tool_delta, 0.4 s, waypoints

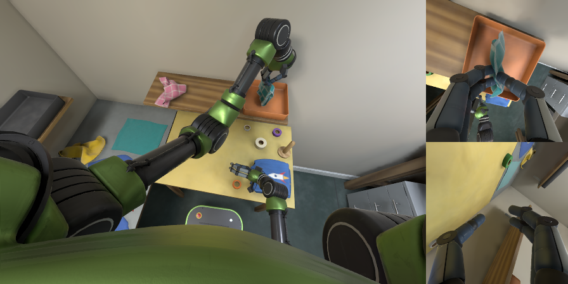R 112 788 267, -78 33 53, -56 -74 -37, 41, tips 0 -29 145, 12 28 146, -12 28 146. L 242 491 542, 0 98 20, 100 -1 6, 0, tips 0 7 142, 12 -9 145, -12 -7 144. Base. Camera 957, 0 89 46, 100 0 0

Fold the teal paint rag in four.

R502500509491490533501t500500500i500500500m500500500 L492481469490506499500t500486493i500515493m500512495 B500500501
